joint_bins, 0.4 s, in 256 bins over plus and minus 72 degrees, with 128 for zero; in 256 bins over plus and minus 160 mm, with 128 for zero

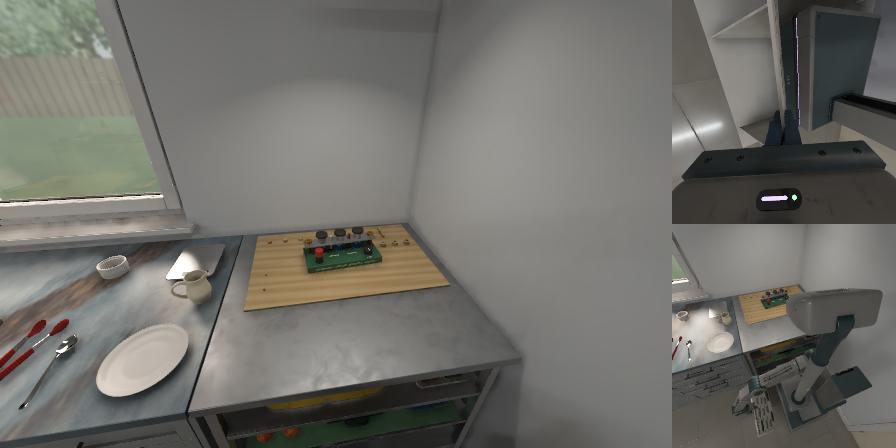R joints -90 98 5 54 -5 58 -86, 33 458 472, -1 -49 -87, 0 -87 49, 3. Torso joints 498. Base. Camera 14 138 1536, 87 -13 -48, -14 -99 0

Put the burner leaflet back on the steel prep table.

128 128 128 129 127 128 128 1 151 128 128 128
